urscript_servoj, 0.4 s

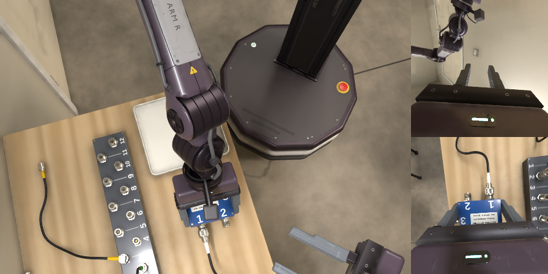R joints 100 14 -123 75 -39 8 -66, 635 -3 62, 31 29 -91, 69 -72 0, 89. L joints 91 42 -90 59 -17 72 74, 661 121 352, 0 -100 -9, 100 0 0, 38. Torso joints 693. Camera 725 31 895, -26 -14 -96, -48 88 0
servoj([1.7535, 0.2404, -2.1434, 1.3081, -0.6785, 0.1322, -1.1520]) # right
rq_move(48) # right
servoj([1.5805, 0.7315, -1.5758, 1.0252, -0.2972, 1.2636, 1.2884]) # left
rq_move(166) # left
set_torso([0.693])

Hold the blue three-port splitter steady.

servoj([1.8611, 0.2541, -2.1430, 1.3386, -0.6918, 0.1493, -1.1341]) # right
rq_move(93) # right
servoj([1.5804, 0.7324, -1.5755, 1.0261, -0.2973, 1.2635, 1.2884]) # left
rq_move(165) # left
